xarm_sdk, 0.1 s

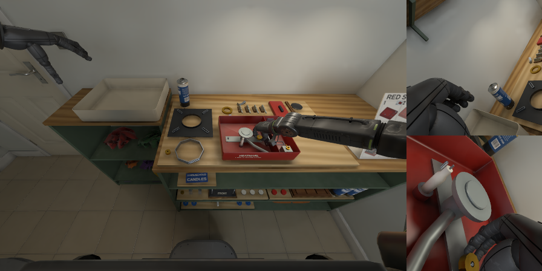R 580 -280 52, 13 -18 -98, 80 60 0, 18, tips 13 23 104, 20 53 105, 5 54 105, -8 34 53, -17 33 48. L 523 361 407, 26 -16 -95, -81 50 -31, 81, tips 13 10 103, 18 -89 104, 3 -90 105, -11 -90 102, -24 -88 86. Base. Head 0 48. Camera 133 0 562, 67 0 -74, 0 -100 0
right.set_servo_cartesian([579.7, -280.0, 51.8, 180.0, 12.8, 126.6])
right.set_gripper_position(188)
right.move_thumb(12.7, 22.9, 104.0)
right.move_index(20.1, 52.7, 104.6)
right.move_middle(5.1, 53.9, 104.9)
right.move_ring(-7.9, 34.2, 52.9)
right.move_little(-17.3, 33.1, 47.9)
left.set_servo_cartesian([522.6, 360.9, 407.3, -162.2, -0.1, -122.0])
left.set_gripper_position(850)
left.move_thumb(12.6, 10.3, 103.3)
left.move_index(17.7, -89.0, 104.3)
left.move_middle(3.3, -89.5, 105.2)
left.move_ring(-10.6, -90.1, 102.1)
left.move_little(-23.6, -87.9, 85.7)
base.move(0.0, 0.0, 0.0)
head.move(0.0, 47.9)

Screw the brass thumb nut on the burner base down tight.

right.set_servo_cartesian([579.4, -280.2, 52.1, 180.1, 12.8, 116.1])
right.set_gripper_position(27)
right.move_thumb(14.7, 41.9, 98.0)
right.move_index(18.1, 44.1, 101.8)
right.move_middle(5.1, 42.9, 100.9)
right.move_ring(-7.9, 34.3, 51.3)
right.move_little(-17.0, 33.1, 46.7)
left.set_servo_cartesian([522.6, 361.0, 407.3, -162.3, -0.1, -122.0])
